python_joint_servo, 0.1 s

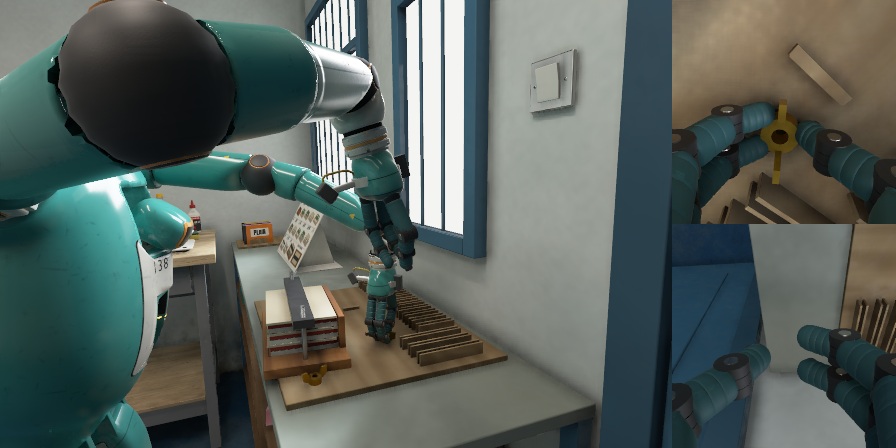R joints 81 71 -56 108 85 -90 -38, 494 -253 265, 26 0 -96, -5 100 -2, 16, tips 0 -17 146, 12 16 147, -12 16 147. L joints 97 9 -117 35 -53 64 80, 570 7 30, 0 -1 -100, 74 67 -1, 14, tips 0 15 145, 12 -14 147, -12 -17 146. Torso joints 484. Base. Camera 285 -734 392, 24 96 -15, 97 -25 -4
right.servo_j([1.420, 1.241, -0.980, 1.879, 1.479, -1.573, -0.668])
right.gripper.move(0.016)
right.move_thumb(0.000, -0.017, 0.146)
right.move_index(0.012, 0.016, 0.147)
right.move_middle(-0.012, 0.016, 0.147)
left.servo_j([1.699, 0.155, -2.043, 0.616, -0.924, 1.110, 1.397])
left.gripper.move(0.014)
left.move_thumb(0.000, 0.015, 0.145)
left.move_index(0.012, -0.014, 0.147)
left.move_middle(-0.012, -0.017, 0.146)
torso.move(0.484)
base.move(0.000, 0.000, 0.000)

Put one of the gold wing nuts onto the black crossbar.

left.servo_j([1.734, 0.185, -2.038, 0.674, -0.923, 1.112, 1.406])
left.gripper.move(0.000)
left.move_thumb(0.000, 0.006, 0.142)
left.move_index(0.012, -0.007, 0.144)
left.move_middle(-0.012, -0.008, 0.144)
